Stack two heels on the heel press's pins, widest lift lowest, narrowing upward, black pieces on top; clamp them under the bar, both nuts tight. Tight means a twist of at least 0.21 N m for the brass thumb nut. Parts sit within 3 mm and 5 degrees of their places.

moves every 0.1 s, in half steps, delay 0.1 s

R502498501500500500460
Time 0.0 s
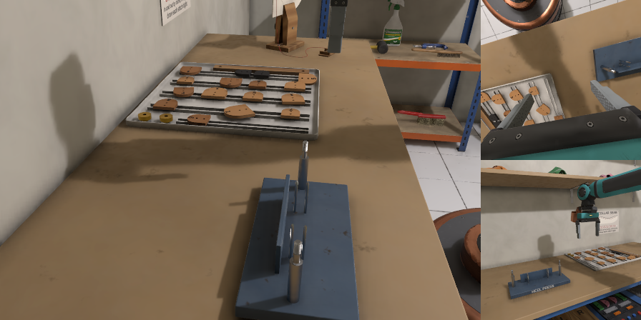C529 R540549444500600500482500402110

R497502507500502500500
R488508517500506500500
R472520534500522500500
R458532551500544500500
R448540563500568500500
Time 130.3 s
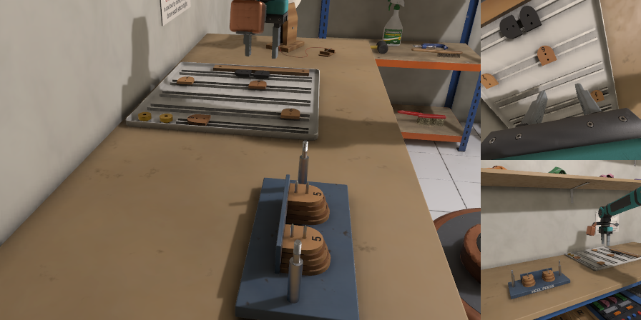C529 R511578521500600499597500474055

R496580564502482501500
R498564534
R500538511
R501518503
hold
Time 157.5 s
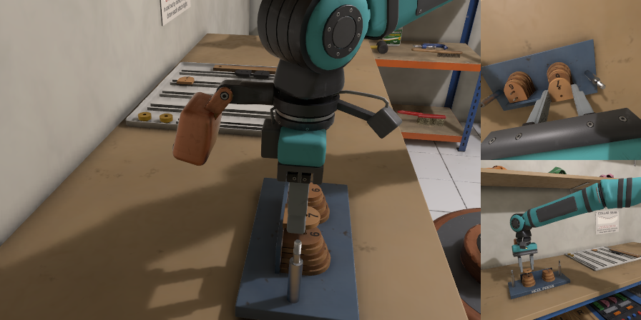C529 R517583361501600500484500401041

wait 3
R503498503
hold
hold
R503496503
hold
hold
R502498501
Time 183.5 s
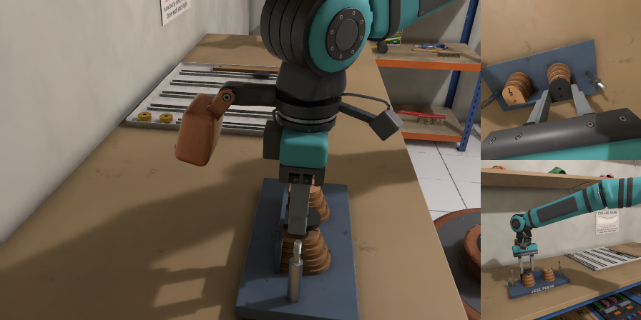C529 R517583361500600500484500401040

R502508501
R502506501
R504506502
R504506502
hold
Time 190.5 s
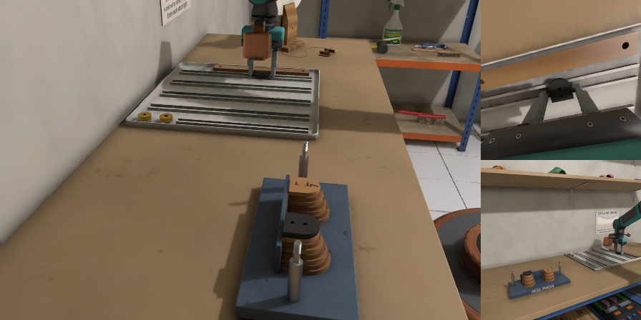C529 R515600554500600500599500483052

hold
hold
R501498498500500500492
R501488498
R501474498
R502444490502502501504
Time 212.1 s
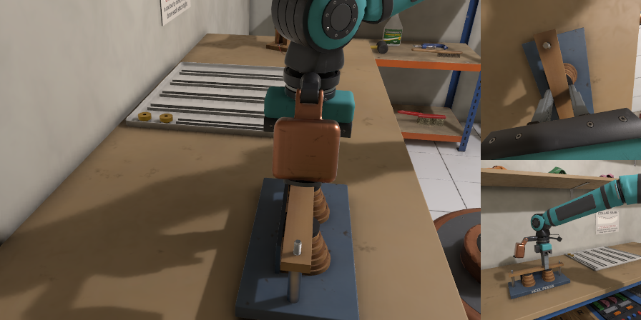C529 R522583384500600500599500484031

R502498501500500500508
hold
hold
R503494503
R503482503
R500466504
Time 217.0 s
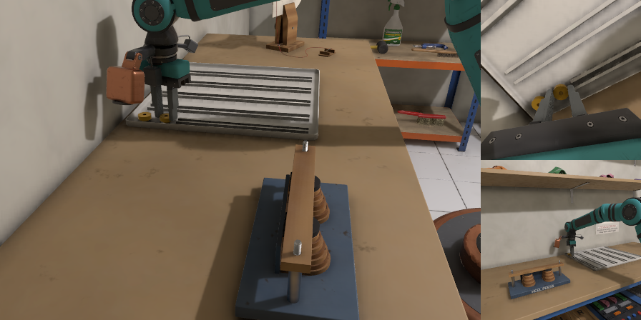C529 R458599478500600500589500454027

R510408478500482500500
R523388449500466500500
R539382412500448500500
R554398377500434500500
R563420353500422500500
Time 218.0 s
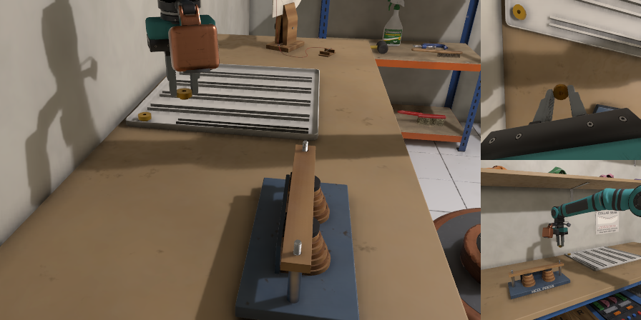C529 R477571434499600500591500541027

R568494346499402497500
R567498348498402499500
R566498345498400499500
R568498344498400499500
R568498340500402500500
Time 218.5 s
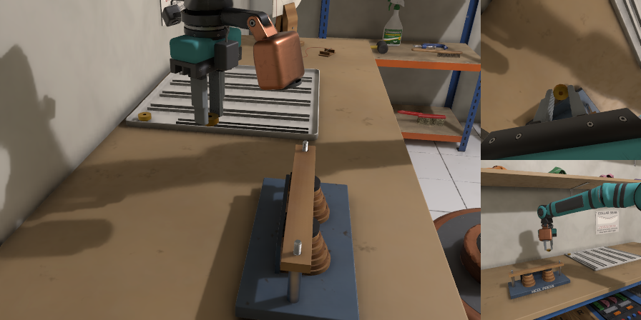C529 R490570403500600500543500590027

R570498336500404500500
R571498333500408500500
R574498332498412499500
R574498332498420499500
R571498339498434499500
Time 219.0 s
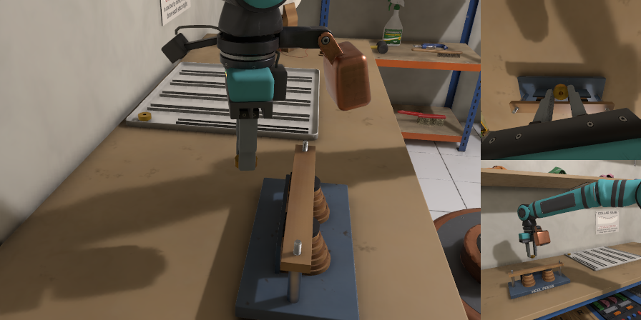C529 R504571369500600500480499598027

R566500350498452499500
R554506377498468499500
R539512410498482499500
R524512445500490500500
R513508475
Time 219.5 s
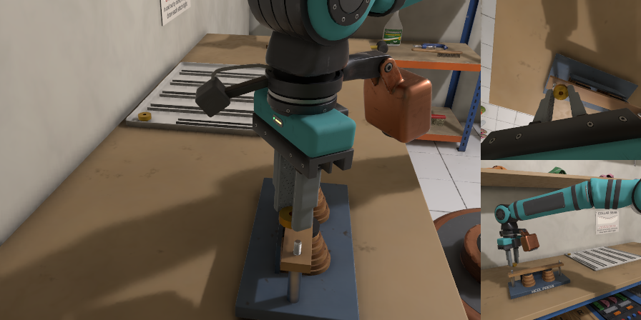C529 R514573345500600500457500590027

hold
hold
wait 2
R502500501
R501502503
R501506503
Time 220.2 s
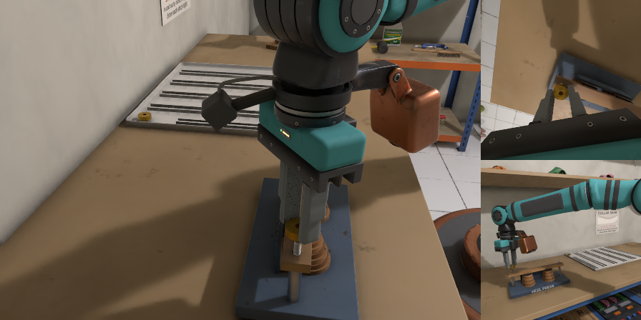C529 R515573344500600500457500590027

R501508503
R502510501
R502510501
R504510502
R504510502
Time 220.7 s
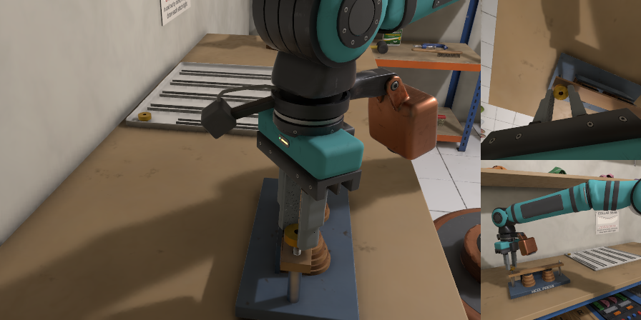C529 R515576344500600500457500590027

R504510502
R502508501
R502506501
hold
hold
R502496501
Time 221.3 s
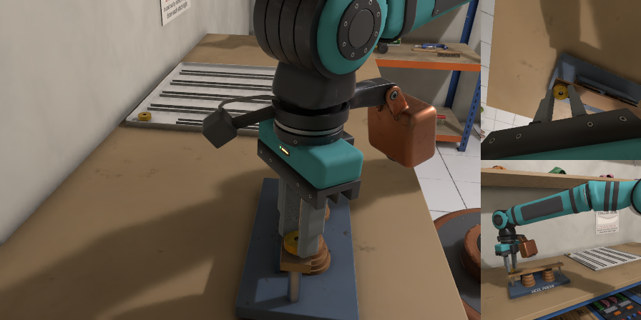C529 R515578344500600501457499590027

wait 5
R501496503498544499500
R501496503498588499500
R501498503500626500500
R502498501500636500500
R502498501499638502500
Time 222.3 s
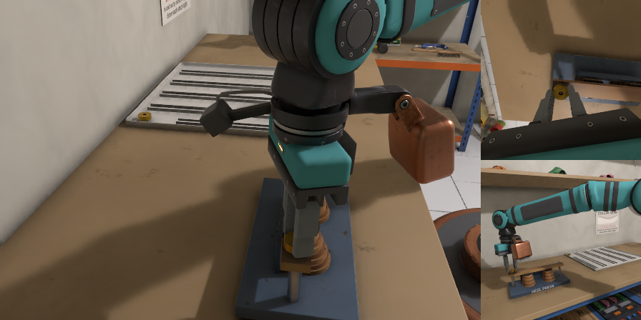C529 R515578344500600501502499600027

R502496501499638502500
R502496501499638502500
R502496501499638502500
R502498501499638502500
R502498501499640502500
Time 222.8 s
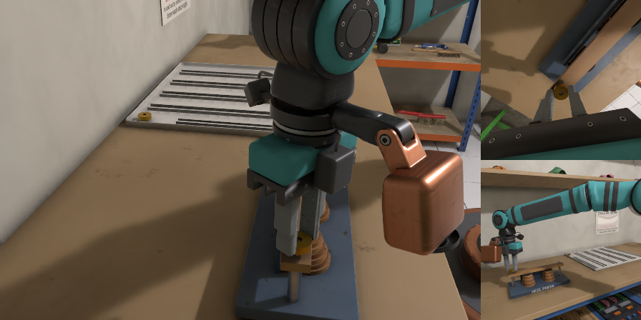C529 R515578344500600501584499554027

R502498501499640502500
R500498500499640502500
R500498500499638502500
R500496500499638502500
R500496500499638502500
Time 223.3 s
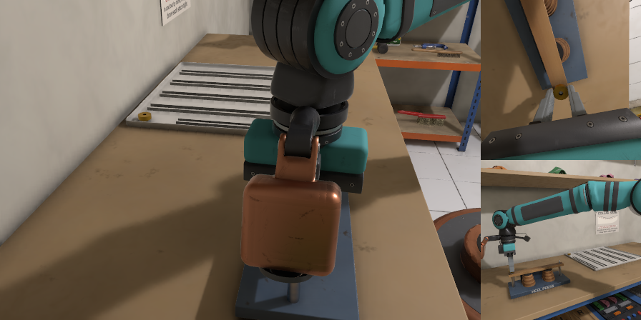C529 R515578344501600500592499460027

R500496500501638503500
R500498500501638503500
R500498500501638503500
R500498500501640503500
R499498502501640503500
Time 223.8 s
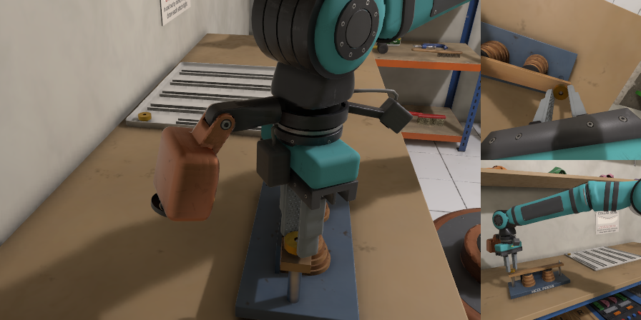C529 R515578344501600500518500402027

R499498502502640501500
R499498502502638501500
R499496502502638501500
R499496502502638501500
R499496502502638501500
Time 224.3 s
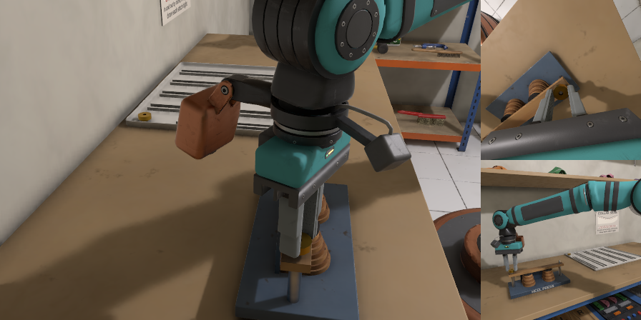C529 R515578344500600500428500431027

R499496502502638501500
R501496503502638501500
R501496503500640500500
R501496503500640500500
R501496503500632500500
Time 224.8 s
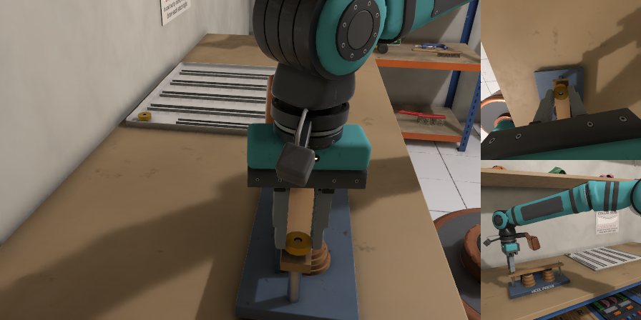C529 R515578344500600500402500522027

R501496503500594500500
R501496503500552500500
hold
hold
hold
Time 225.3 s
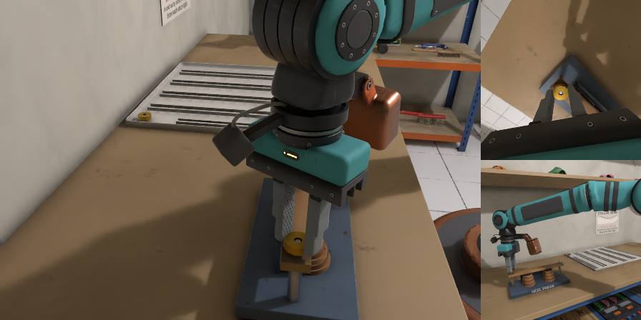C529 R515578344500600500426500568027

hold
R501498503500454500510
R501498503500408500509
R501498503500368500500
R502498501500356500500
R504498502499354502500
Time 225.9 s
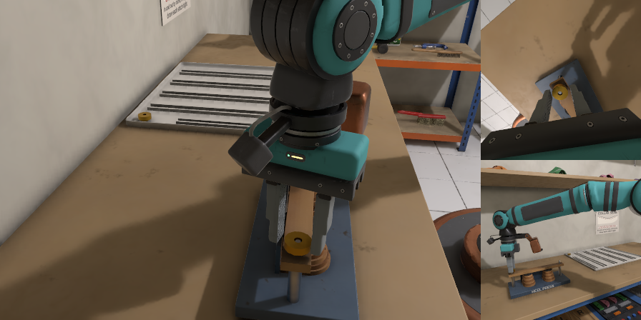C529 R515578344500600500403501525036

R504498502499356502500
R504498502499356502500
R502496501499356502500
R502498501500354500500
R502498501500354500500
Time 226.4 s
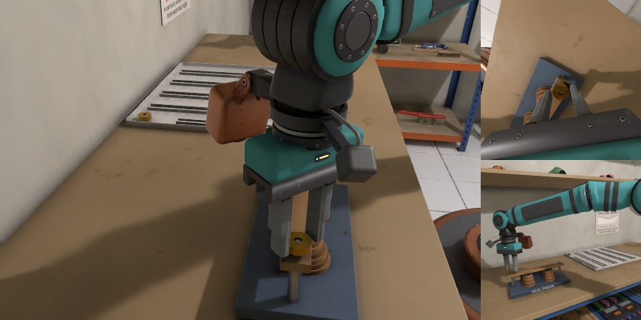C529 R515578344500600500428500430036

R504498502500354500500
R504498502499356502500
R504496502499356502500
R502496501497356501500
R502498501498354499500
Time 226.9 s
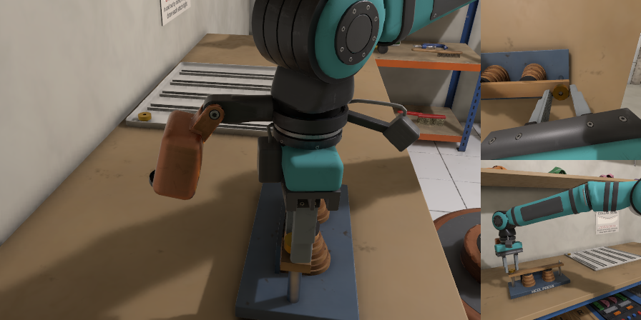C529 R515578344500600500523500403036

R501498503498354499500
R501498503500354500500
R501498503500356500500
R502498501500356500500
R502498501500356500500
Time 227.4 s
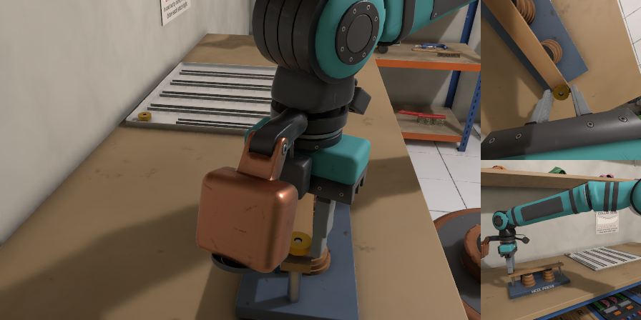C529 R515579344500600500595500469036

R504498502498356499500
R504498502498354499500
R501498503500354500500
R502498501500354500500
R502498501500356500500
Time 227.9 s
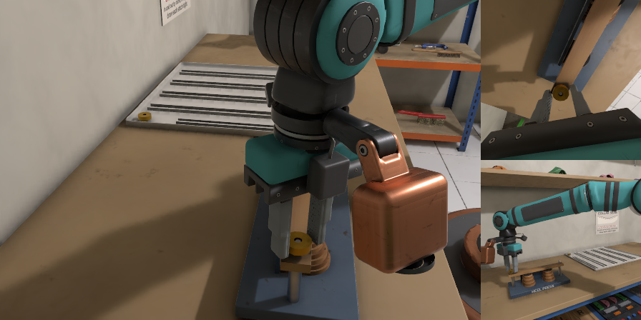C529 R515579344500600500575500566036

R504498502501356498500
R502498501500356500500
R502498501500362500500
R502496501500400500500
hold
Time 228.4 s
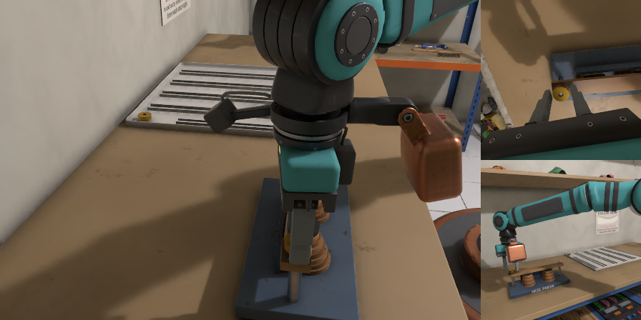C529 R515579344500600499485501599036

R502496501502482501500
hold
hold
R503498503500500500500
hold
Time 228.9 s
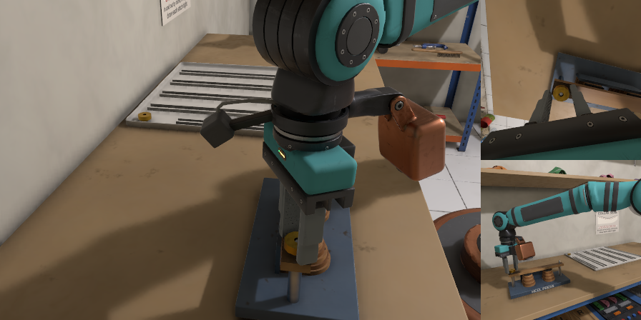C529 R515579344500600500470500595036

hold
R502496501
hold
R502496501500508500484
R502496501500546500500
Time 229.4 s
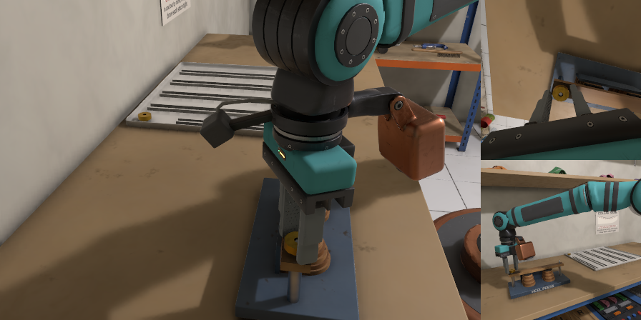C529 R515579344500600500470500596029

R502496501500590500500
R502496501500626500500
R502496501500640500500
R502496501499644502500
R502496501499646502500
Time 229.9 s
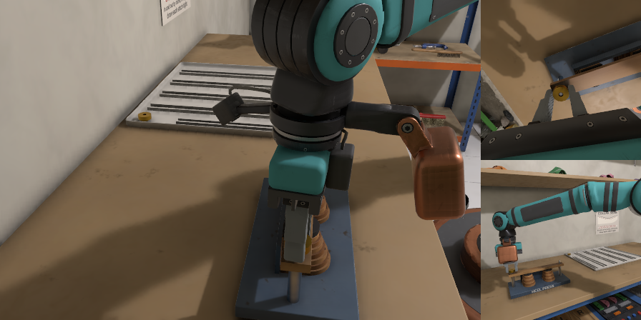C529 R515579344500600500547499588029

R502496501499646502500
R502496501499646502500
R502496501499644502500
R502496501499644502500
R502496501499644502500
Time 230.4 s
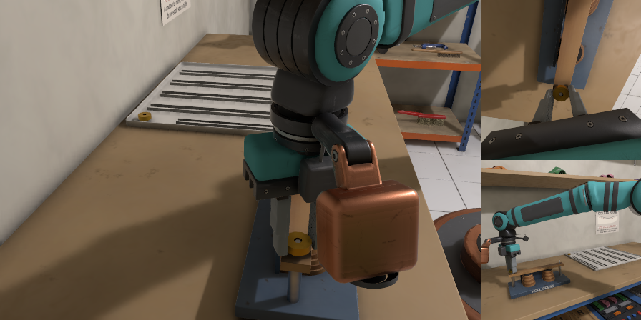C529 R515579344500600500600500506029

R502496501499646502500
R502496501499646502500
R502496501499646502500
R502496501499646502500
R502496501500644500500
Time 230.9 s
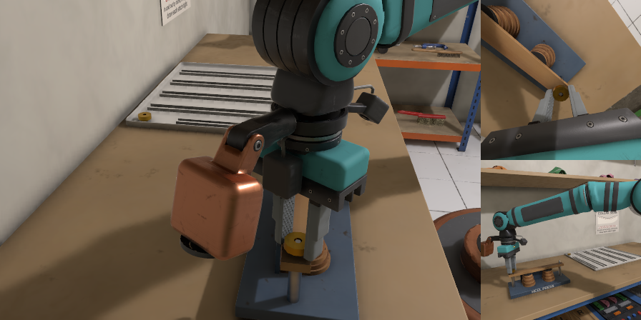C529 R515579344500600500556500417029

R502496501502644501500
R502496501502644501500
R502496501502646501500
R502496501502646501500
R501496503500646500500
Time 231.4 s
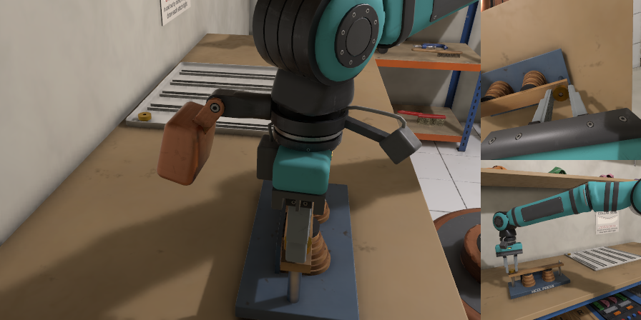C529 R515579344500600500458500409029

R501496503500646500500
R501496503500644500500
R501496503500644500500
R502496501500644500500
R502496501501646498500
